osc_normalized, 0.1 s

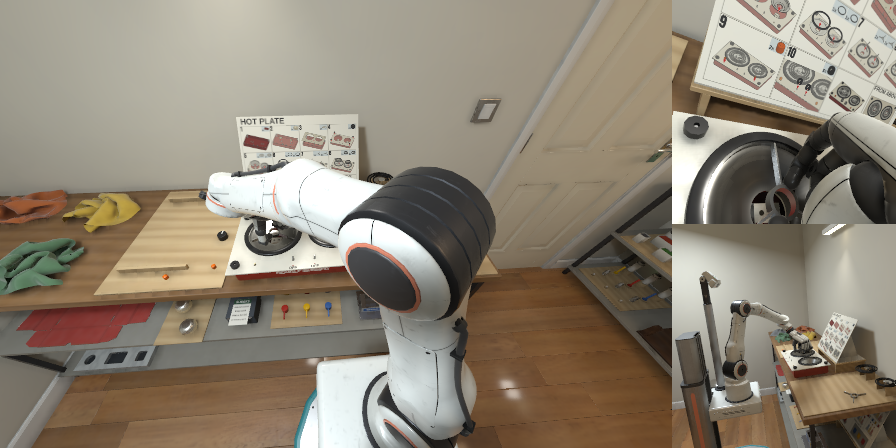R 542 306 67, -1 6 -100, 87 -50 -4, 19, tips 24 39 154, 25 94 156, 9 64 92, -14 60 82, -31 59 74. Base. Head -5 45. Camera 22 150 621, 70 -6 -71, -9 -100 0

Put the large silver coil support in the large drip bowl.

[0.002, 0.000, -0.010, -0.028, -0.012, 0.001, 0.95, 0.000, 0.000, 0.000, 0.000, 0.000, 0.000, 0.000, 0.000, 0.000, 0.000, 0.000, 0.000, 0.000, 0.000, 0.000, 0.000, 0.000, 0.000, 0.000, 0.000]
